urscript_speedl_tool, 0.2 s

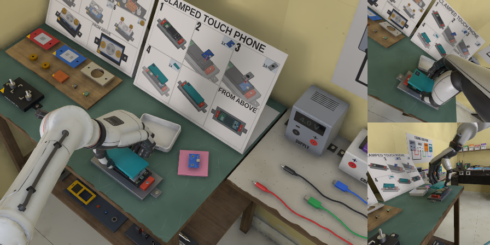R -163 979 671, 0 100 0, 63 0 77, 51, tips 23 32 176, 29 105 178, 6 105 178, -18 104 173, -39 101 155. Camera 1050, 0 78 62, 100 0 0

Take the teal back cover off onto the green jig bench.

speedl(in_tool([0.224, 0.006, -0.013, 0.00, 0.00, 0.00]), a=5)
rq_move(186)
set_thumb([0.000, 0.000, 0.000])
set_index([0.000, 0.000, 0.000])
set_middle([0.000, 0.000, 0.000])
set_ring([0.000, 0.000, 0.000])
set_little([0.000, 0.000, 0.000])
